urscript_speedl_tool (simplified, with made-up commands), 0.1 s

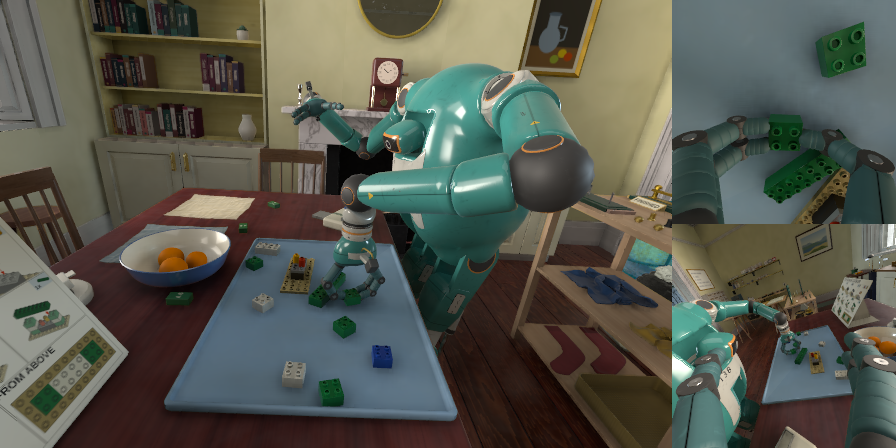R -55 52 1073, 13 11 -98, -95 28 -10, 126, tips 0 -75 146, 12 74 147, -12 74 147. L 54 402 587, 0 100 1, -94 0 -33, 26, tips 0 23 129, 12 -20 130, -12 -20 130. Base. Camera 427, 2 37 93, 100 -5 0

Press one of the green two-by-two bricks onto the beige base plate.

right: speedl(in_tool([0.000, 0.000, 0.000, 0.00, 0.00, 0.00]), a=5)
right: rq_move(0)
right: set_thumb([0.000, 0.000, 0.000])
right: set_index([0.000, 0.000, 0.000])
right: set_middle([0.000, 0.000, 0.000])
left: speedl(in_tool([-0.151, 0.044, -0.101, -0.03, 0.07, 0.31]), a=5)
left: rq_move(233)
left: set_thumb([0.000, 0.000, 0.000])
left: set_index([0.000, 0.000, 0.000])
left: set_middle([0.000, 0.000, 0.000])
set_base([0.000, 0.000, 0.00])
